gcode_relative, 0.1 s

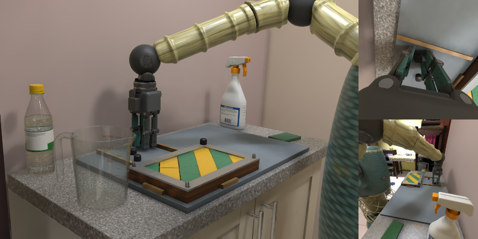R 703 180 38, -1 0 -100, -97 -26 1, 27. Camera -199 655 339, 81 -54 -23, -54 -84 3

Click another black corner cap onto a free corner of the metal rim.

G91 G1 X0.0 Y0.2 Z0.3 A0.0 B0.0 C0.0 S7.1
